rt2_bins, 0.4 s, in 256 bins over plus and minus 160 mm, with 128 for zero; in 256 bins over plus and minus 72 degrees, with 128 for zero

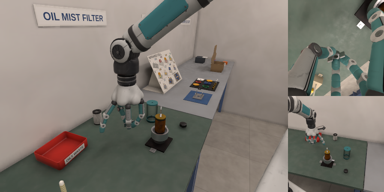R 551 192 160, -1 0 -100, -100 1 1, 12, tips 0 -14 145, 89 -29 145, 8 12 146, -8 11 146, -89 -29 145. Base. Camera 152 486 483, 67 -62 -40, -67 -74 1

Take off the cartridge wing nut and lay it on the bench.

0 132 177 68 127 128 140 255 128 128 128 128 128 128 128 128 128 128 128 128 128 128 128 128 128 128
